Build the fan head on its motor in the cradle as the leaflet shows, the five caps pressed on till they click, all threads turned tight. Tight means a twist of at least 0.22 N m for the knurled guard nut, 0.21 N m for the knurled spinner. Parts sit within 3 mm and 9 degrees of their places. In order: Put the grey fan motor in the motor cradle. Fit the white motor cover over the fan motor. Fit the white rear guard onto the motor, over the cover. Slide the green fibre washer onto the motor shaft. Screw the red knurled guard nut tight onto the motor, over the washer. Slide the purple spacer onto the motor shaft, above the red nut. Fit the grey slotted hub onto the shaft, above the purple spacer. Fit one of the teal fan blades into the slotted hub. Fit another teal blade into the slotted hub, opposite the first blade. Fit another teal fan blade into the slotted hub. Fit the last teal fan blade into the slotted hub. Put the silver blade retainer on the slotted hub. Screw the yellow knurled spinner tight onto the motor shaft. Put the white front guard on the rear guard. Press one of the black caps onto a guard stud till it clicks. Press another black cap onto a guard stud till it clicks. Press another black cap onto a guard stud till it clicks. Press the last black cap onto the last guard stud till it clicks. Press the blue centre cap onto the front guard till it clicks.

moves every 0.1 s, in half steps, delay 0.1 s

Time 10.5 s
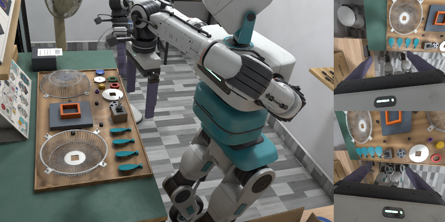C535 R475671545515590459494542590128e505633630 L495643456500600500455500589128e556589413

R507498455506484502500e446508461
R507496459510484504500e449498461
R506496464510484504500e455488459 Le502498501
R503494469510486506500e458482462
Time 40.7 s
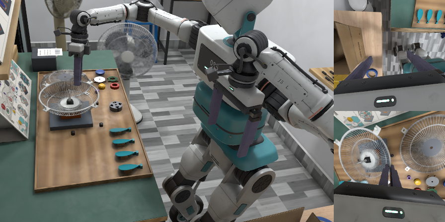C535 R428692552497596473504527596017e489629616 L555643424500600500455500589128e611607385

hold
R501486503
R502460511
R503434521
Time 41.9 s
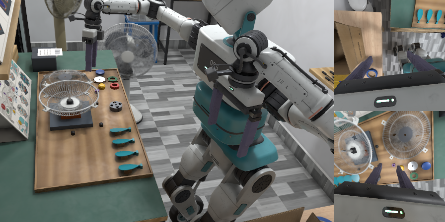C535 R441687577497599484512516598054e506631631 L555643424500600500455500589128e611607385

R550556582515510495500
R550554582512508496500
R549554579512508496500
R544546568511506498500
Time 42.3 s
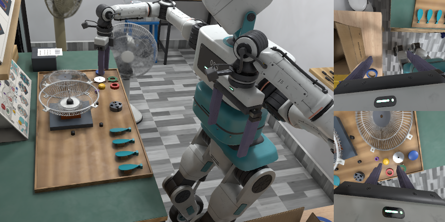C535 R452699595499600495519505598054e519633637 L555643424500600500455500589128e611607385

R530534550e537508512
R518520531504502498500e523510508 Le503494502
R508508514
R502502504
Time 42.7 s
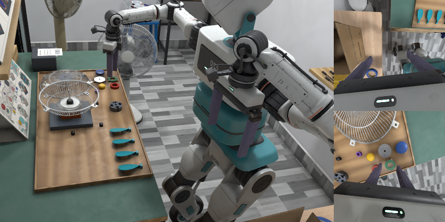C535 R457705605500600500522501598054e524634640 L555643424500600500455500589128e612606385

hold
R500500500
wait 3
R501518498
R501534498
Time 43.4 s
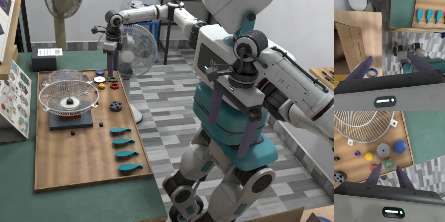C535 R458706605500600500522500598054e524634640 L555643424500600500455500589128e612607385

R500534500
R500526500
R500514500
R500506500
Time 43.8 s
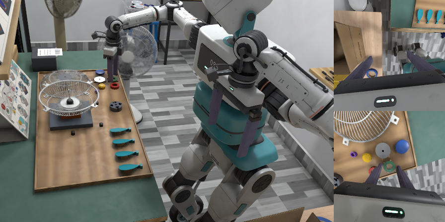C535 R458712605500600500522500598054e524634639 L555643424500600500455500589128e612607385

hold
hold
R500500500500500500460
R500500500500500500460
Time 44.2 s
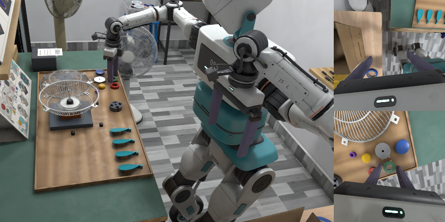C535 R458713605500600500522500598052e524634639 L555643424500600500455500589128e612607385

R500500500500500500460
R500500500500500500460
R500500500500500500490
R500500500500500500490
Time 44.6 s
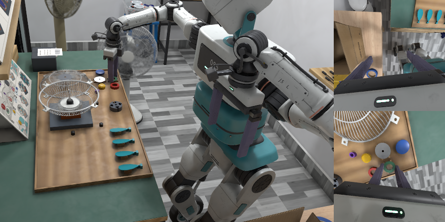C535 R458713605500600500522500598042e524634639 L555643424500600500455500589128e612607385

R500500500500500500490
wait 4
R500472500
R499440497
R494418487
R489412472
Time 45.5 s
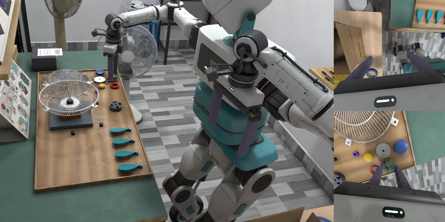C535 R457702603499600500522501598042e524634639 L555643424500600500455500589128e612607385

R480420449
R471436430
R465452414
R463464405500502500500
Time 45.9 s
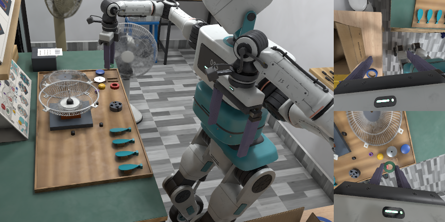C535 R453688592500600500522500598042e511632634 L555643424500600500455500589128e612607385

R462468403
R460470403
R460470403e431474437
R461470404
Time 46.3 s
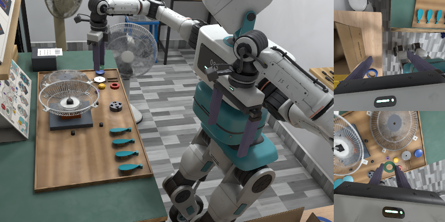C535 R443681568501600500522500597042e494627621 L555643424500600500455500589128e612607385

R461468404
R462470403499502502500
R461470404
R461470404
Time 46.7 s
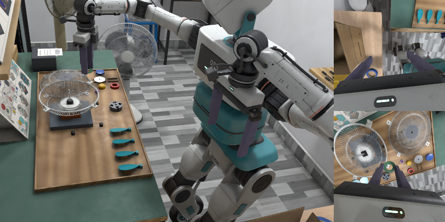C535 R436674550500600500523500597042e482622604 L555643424500600500455500589128e612607385

R461470404
R463478410
R471508430
R480542454
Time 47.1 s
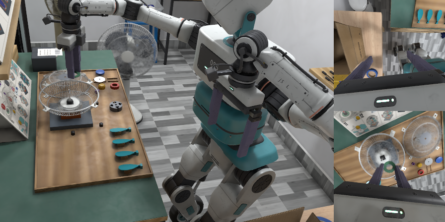C535 R428669530500600500523500597042e475619584 L555643424500600500455500589128e612607385

R490576479
R497592493e500530512
R499580502e502524515
R500554500e500520507
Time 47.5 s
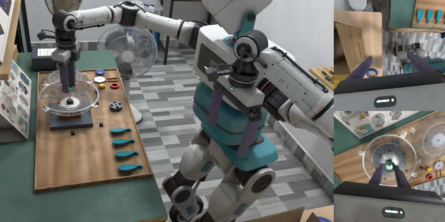C535 R426687525500600500523500597042e474625584 L555643424500600500455500589128e612607385

R500530500
R500512500
hold
hold
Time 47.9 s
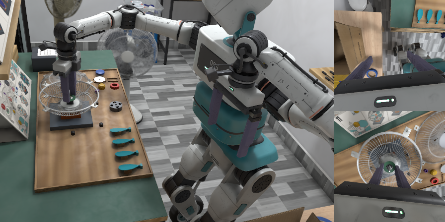C535 R426691525500600500523500597042e474627584 L555643424500600500455500589128e612607385

R500502500
hold
R500500500
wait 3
R500504500
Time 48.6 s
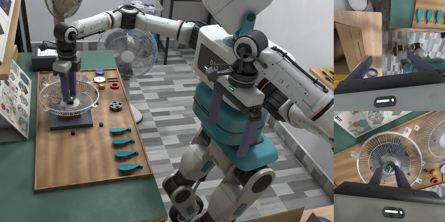C535 R426692525500600500523500597042e474627584 L555643424500600500455500589128e612607385

R500510500
R500516500
R500518500
R500518500
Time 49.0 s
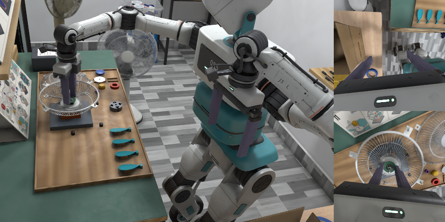C535 R426695525500600500523500597042e474628584 L555643424500600500455500589128e612607385

R499516502
R499510502
R500506500
hold
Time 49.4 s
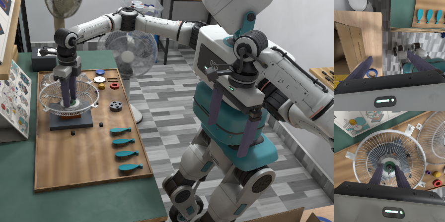C535 R426697525500600500523500597042e473629584 L555643424500600500455500589128e612607385

hold
R500500500500502500510
hold
hold
hold
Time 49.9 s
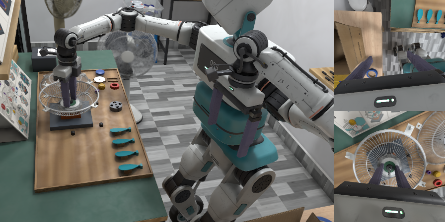C535 R426697525500600500524500597042e473629584 L555643424500600500455500589128e612607385

hold
hold
R500496500
R500470500
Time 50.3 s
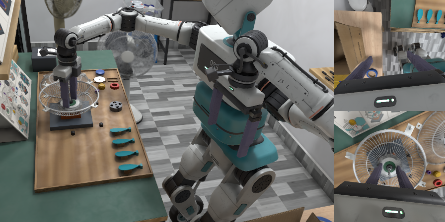C535 R426696525500600500524500597052e473629584 L555643424500600500455500589128e612607385

R502438501
R502414504498496499500
R507404512498494499500
R519422533500492500500
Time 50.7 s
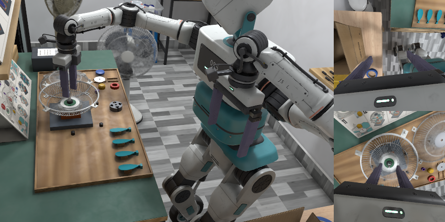C535 R427677527500600499521501598052e474623585 L555643424500600500455500589128e612607385

R533448556503488499500
R543486577501484498500
R548514588501482498500
R551528594501482498500
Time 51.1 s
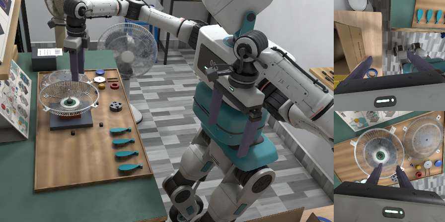C535 R435675542499600500511500599052e480623601 L555643424500600500455500589128e612607385

R552530593501480498500
R554532594499478497500
R554534594499478497500
R553534595501478498500
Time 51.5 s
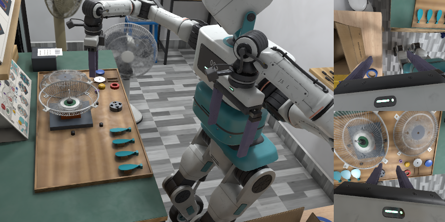C535 R447681562500600499495501600052e494628620 L555643424500600500455500589128e612607385

R552532593501478498500
R552536590501480498500
R548544585501482498500
R539562570501484498500
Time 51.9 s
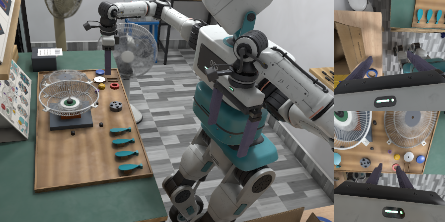C535 R458690582500600499480501598052e512632634 L555643424500600500455500589128e612607385

R529576552501486498500
R517568530501490498500
R506552513
R502530504502498501500
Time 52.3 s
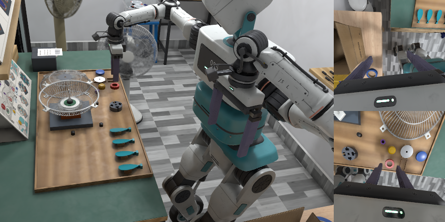C535 R462705590501600500472500596052e519633638 L555643424500600500455500589128e612607385

R499512502
R500502500
hold
R500500500
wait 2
R501518498
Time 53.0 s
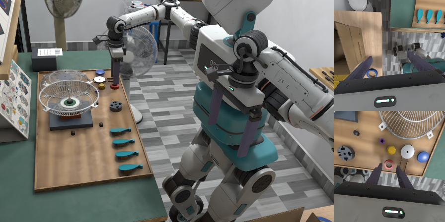C535 R462705590500600500472500596052e519633638 L555643424500600500455500589128e612607385

R501532498
R500532500
R500524500
R500514500
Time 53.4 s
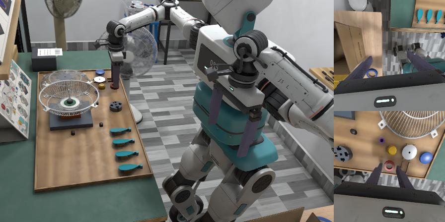C535 R462711589500600500472500596052e519633637 L555643424500600500455500589128e612607385

R500508500
hold
hold
R500498500497500501460
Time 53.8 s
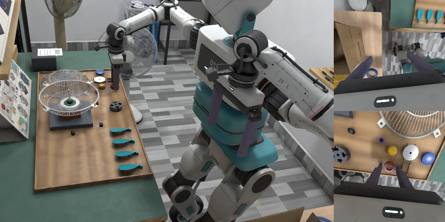C535 R462713589500600500472500596052e519633637 L555643424500600500455500589128e612607385

R500498500498500499460
R500500500500500500460
hold
R500500500500500500490
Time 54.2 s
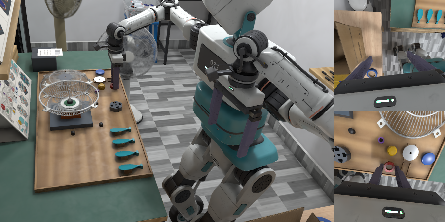C535 R462713589500600500472500596041e519633638 L555643424500600500455500589128e612607385

R500500500500500500490
R500500500500500500490
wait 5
R500470500
R499438497e506506502 Le500498500
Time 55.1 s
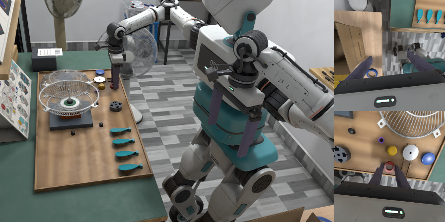C535 R462710589500600499472500596041e519633638 L555643424500600500455500589128e612607385

R495412492500498500500
R490402482500494500500
R480410464501490498500
R468424442501490498500
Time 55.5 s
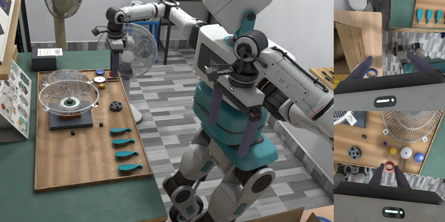C535 R460691585500600499468500595041e515632636 L555643424500600500455500589128e612607385

R457442423501488498500
R450458411500486500500
R446466409500486500500
R448466407499486502500
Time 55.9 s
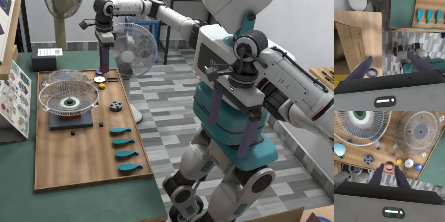C535 R450680567501600500459500591041e497628623 L555643424500600500455500589128e612606385

R448466407499484502500e431474423
R448466407499484502500e438468418
R448466407499486502500
R448468407499488502500
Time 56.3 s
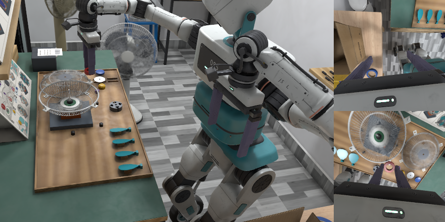C535 R438673547501600500449501586041e482622605 L555643424500600500455500589128e612607385

R448468407499488502500
R449474413499488502500
R459502431499490502500
R472536451
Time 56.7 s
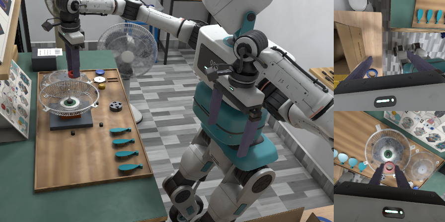C535 R428668528502600500442501581041e475619584 L555643424500600500455500589128e612607385

R483574478499498502500
R494594494499498502500
R499584502
R499558502
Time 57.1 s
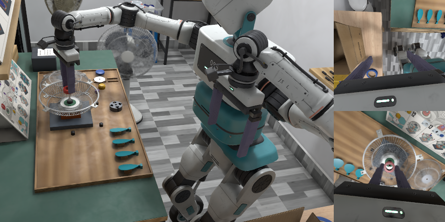C535 R426685526501600500441501581041e473626583 L555643424500600500455500589128e612607385

R500530500
R500514500
hold
R500500500
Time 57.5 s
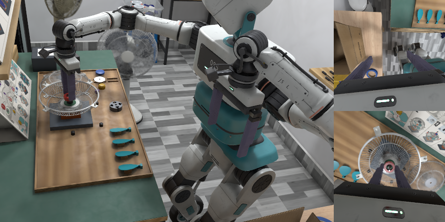C535 R426690525501600499441501581041e473628584 L555643424500600500455500589128e612607385

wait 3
R502504501
R502510501
R500516500
R500516500
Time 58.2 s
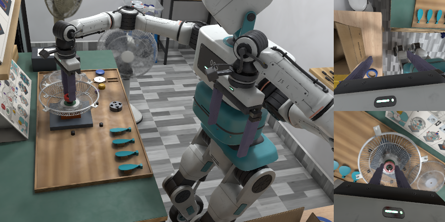C535 R426691525501600499441501581041e473628584 L555643424500600500455500589128e612607385

R500512500
R500508500
hold
hold
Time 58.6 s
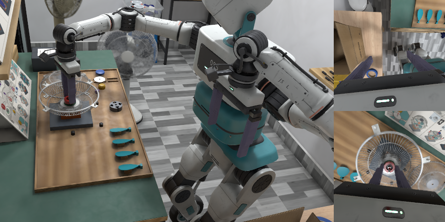C535 R426693526501600499441501581041e473629584 L555643424500600500455500589128e612607385

hold
R501500498499524502500
R501500498499550502500
R501500498500576500500e500494500
R501500498500598500500
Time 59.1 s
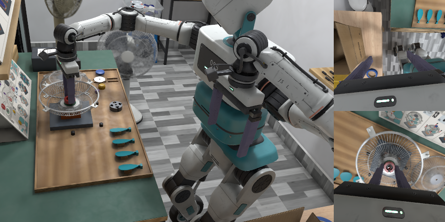C535 R426693525500600499463501593041e474629584 L555643424500600500455500589128e612606385

R500500500500608500500
R500500500500608500500
R500500500500608500500
R500500500500610500500
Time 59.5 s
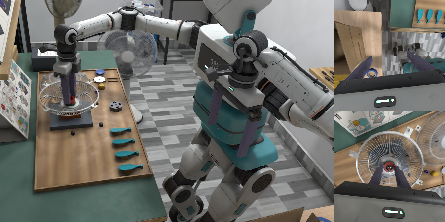C535 R426693525499600500550501587041e474629584 L555643424500600500455500589128e612606385

R500500500500610500500e499494497
R500500500500608500500
R500500500500608500500
R500500500500610500500
